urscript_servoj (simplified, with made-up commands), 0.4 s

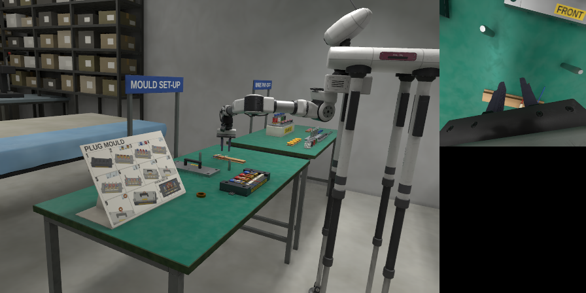R joints -37 94 102 98 87 78 16, 752 -96 97, -1 1 -100, 97 24 -1, 30. Torso joints 680. Base. Camera 268 1665 523, 28 -94 -22, -95 -29 6
servoj([-0.6484, 1.6397, 1.7843, 1.7092, 1.5270, 1.3593, 0.2800])
rq_move(185)
set_torso([0.680])
set_base([0.000, 0.000, 0.0000])

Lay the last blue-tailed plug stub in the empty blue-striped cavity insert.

servoj([-0.3676, 1.5959, 1.7691, 1.3915, 1.5068, 1.3874, 0.6068])
set_base([0.000, 0.000, 0.0002])
